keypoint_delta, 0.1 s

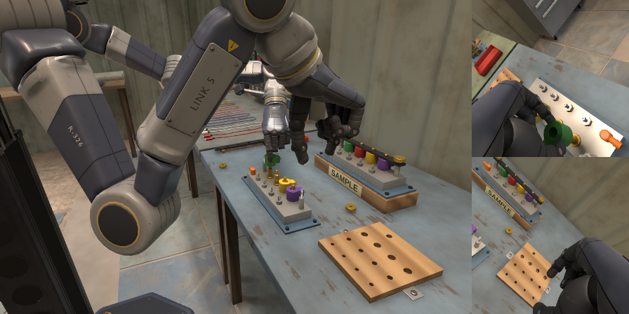R 113 173 392, 0 100 0, 88 0 48, 22, tips 15 21 124, 15 73 125, 7 44 74, -10 40 66, -21 39 59. L 79 325 724, 0 100 0, 9 0 100, 14, tips 15 -27 124, 16 -66 125, 7 -45 63, -10 -42 56, -22 -42 51. Base. Camera 425, -2 41 91, 100 5 0

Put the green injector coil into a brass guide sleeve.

R500500500t500500500m500500499r500500500l500500500 L500507500498499487501499514t501484495i502516495m500500500r500500500l500500500 B500500500
